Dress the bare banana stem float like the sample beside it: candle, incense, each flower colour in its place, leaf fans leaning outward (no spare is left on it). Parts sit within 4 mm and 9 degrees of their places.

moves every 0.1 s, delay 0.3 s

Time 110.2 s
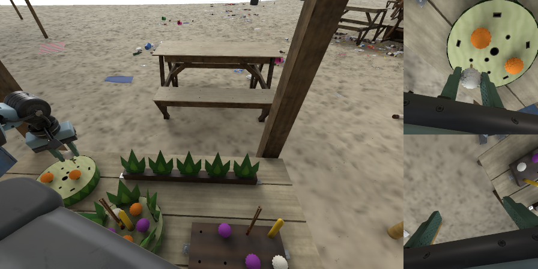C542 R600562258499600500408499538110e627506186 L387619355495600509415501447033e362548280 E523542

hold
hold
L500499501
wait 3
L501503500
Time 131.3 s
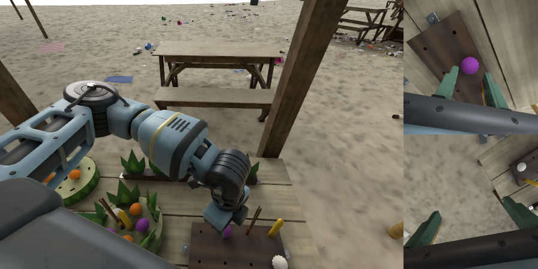C542 R600562258499600500408499539110e627506186 L517624298508599493567500574044e444554333 E523542

L499512500e502504499
L500505500
hold
hold
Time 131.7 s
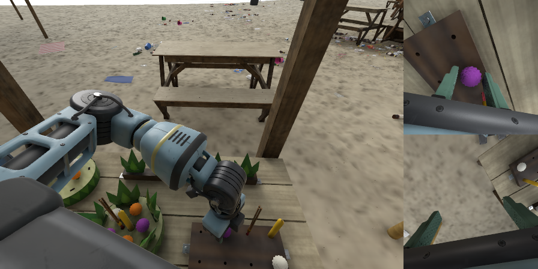C542 R600562258499600500408499539110e627506186 L517632298508599494565500576044e444558332 E523542

L500500500500500500497
hold
L500500500500500500497
L500500500500500500497
hold
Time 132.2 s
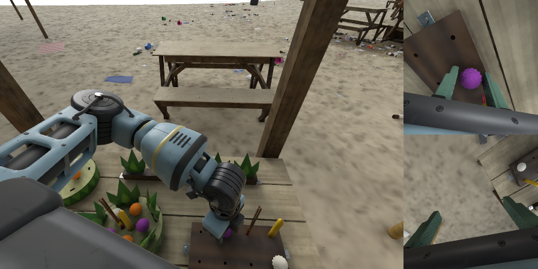C542 R600562258499600500408499539110e627506186 L517632298508599494565500576041e445558333 E523542

L500500500500500500497
hold
L500500500500500500497
hold
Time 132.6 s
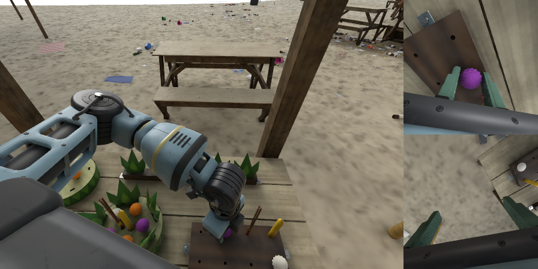C542 R600562258499600500408499539110e627506186 L517632298508599494565500576035e445558333 E523542

hold
L500500500500500500497
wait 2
L500493500
L500483500
L499469501
L497458502
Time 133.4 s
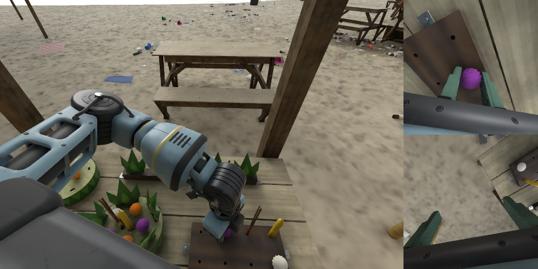C542 R600562258499600500408499539110e627506186 L517631298508599494565500576033e444557333 E523542

L490453507e486471501
L482455512e475471500
L473462519e463477498
L466471524e456484495
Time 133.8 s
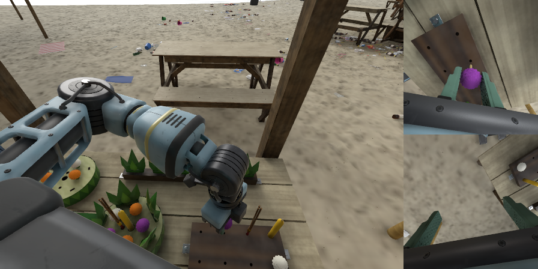C542 R600562258499600500408499539110e627506186 L515615299508599494565499576033e440548333 E523542

L462479528500499500500
L459486530500498501500
L458492530500497501500
L457497531500494500500
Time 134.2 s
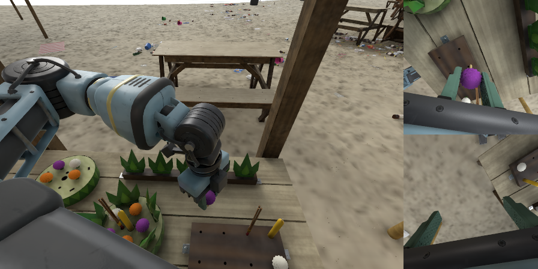C542 R599562258499600500408499539110e627506186 L499600311508599494564499577033e422540331 E523542

L456499530500491500500
L455500528500489500500e457501476
L454500525500489500500
L453500523500488500500
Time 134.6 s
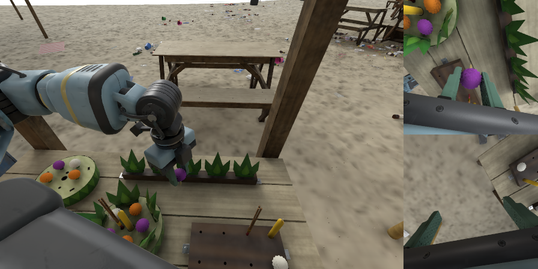C542 R600562258499600500408499539110e627506186 L482599323509599495557499582033e400541323 E523542

L451501520500488501500
L450500517500488501500
L449500513500488500500
L448500509500487500500
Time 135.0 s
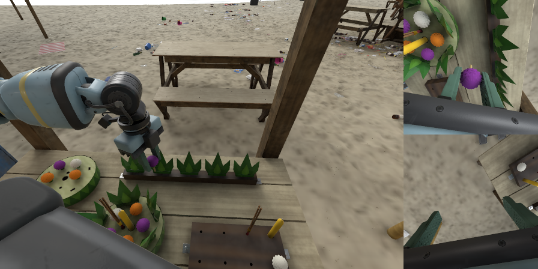C542 R600562258499600500408499538110e627506186 L462599334510599496542499591033e383543311 E523542

L447500506500487500500
L447500503500488500500
L448500499500490501500
L448500497500492501500
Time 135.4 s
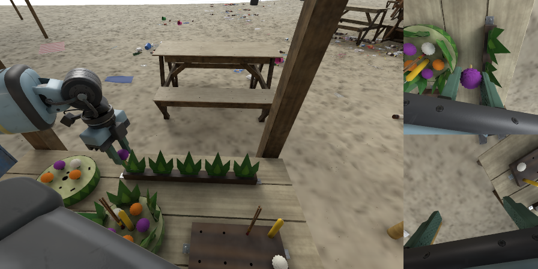C542 R600562258499600500408499539110e627506186 L439599338511599498523499597033e369546295 E523542

L448501495500494500500e483508461
L448503493500496500500e487509463
L448507493e490508465
L449511494e492505467
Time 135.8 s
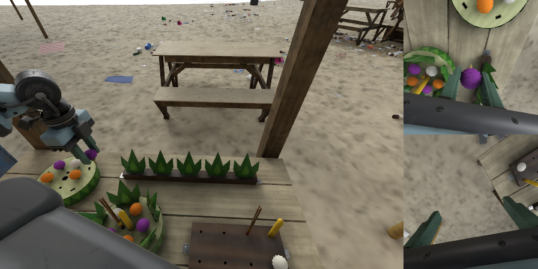C542 R599562258499600500408499538110e627505186 L413599337511599499510500599033e361547278 E523542

L453520493e495504474
L458525494e497502480
L469530496e498501486
L480533497e499501493
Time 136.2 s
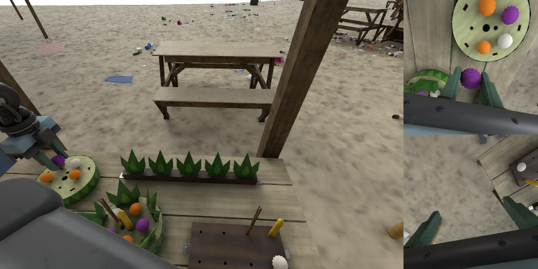C542 R600562258499600500408499539110e627506186 L394604335511599500509499600033e357551264 E523542

L490525499e500501499
L496516500e500501500
L500508500
hold
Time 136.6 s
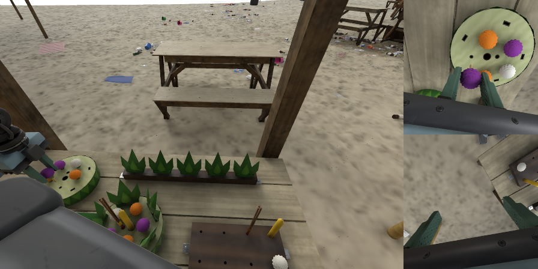C542 R600562258499600500408499539110e627506186 L384617334511599500509499600033e357551260 E523542

hold
hold
L500502500
L500504500
L501505500500500501500
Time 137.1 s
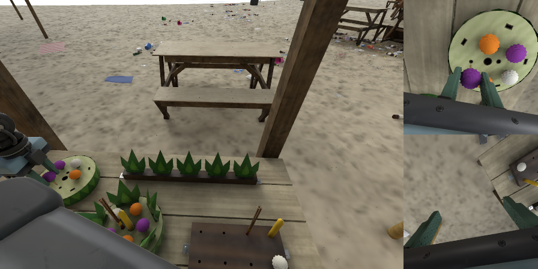C542 R600562258499600500408499539110e627506186 L384619333511599500509499600033e357551260 E523542

L501505501
L500505501
L499506500
L500506500
